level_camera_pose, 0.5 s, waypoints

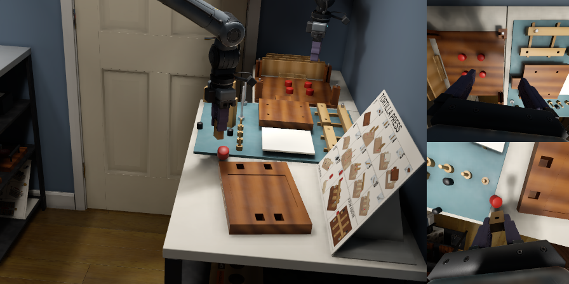R 52 642 1403, 0 100 0, 40 0 -91, 29. L 409 558 1888, 0 100 0, -25 0 -97, 94. Base. Camera 759, 2 45 89, 100 -5 0
R513660601500600500540500409029 L602639722500600500475500403094 B500500500

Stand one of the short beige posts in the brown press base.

R547662581500600500510500401000
